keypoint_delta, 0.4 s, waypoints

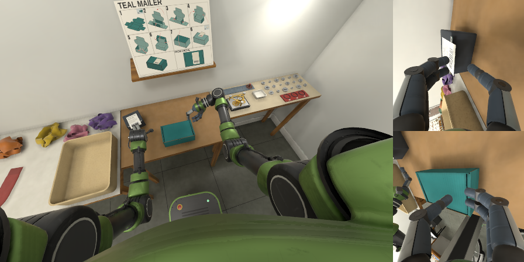R -35 717 528, -48 87 -13, 83 50 24, 23, tips 0 -20 145, 12 19 146, -12 19 147. L -404 772 480, -50 42 76, 23 91 -35, 34, tips 0 26 145, 12 -25 147, -12 -25 147. Base. Camera 851, 0 86 52, 100 0 0

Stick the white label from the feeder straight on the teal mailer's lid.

R500500500504502500496497498t500500500i500500500m500500499 L487500518497492502502509496t500495500i500505500m500505500 B500500500
